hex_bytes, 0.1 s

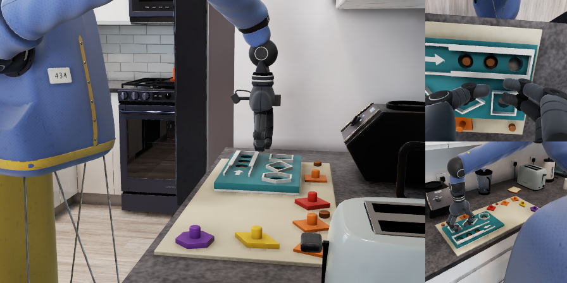R 136 308 1449, 0 100 0, 18 0 98, 21, tips 0 -22 158, 15 21 160, -15 22 160. Camera 370, 0 19 98, 100 0 0

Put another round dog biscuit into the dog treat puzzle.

6E486B7F4800800800DC0800800800800800800800800800
